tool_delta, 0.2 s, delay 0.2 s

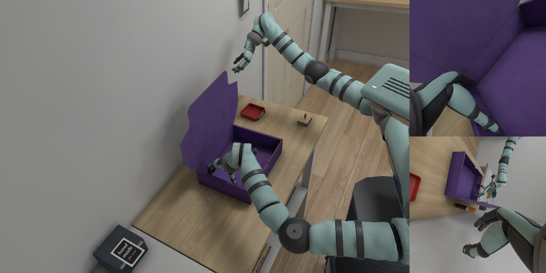R 47 700 1178, -74 66 12, -8 8 -99, 43, tips 13 11 104, 18 67 105, 3 67 105. L -41 902 755, 0 100 -1, 80 -1 -60, 81, tips 13 10 103, 18 -89 104, 3 -90 105. Base. Camera 1723, -8 67 73, 99 12 0

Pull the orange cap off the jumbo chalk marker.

R500500500500500500501t500500500i500500500m500500500 L490501502
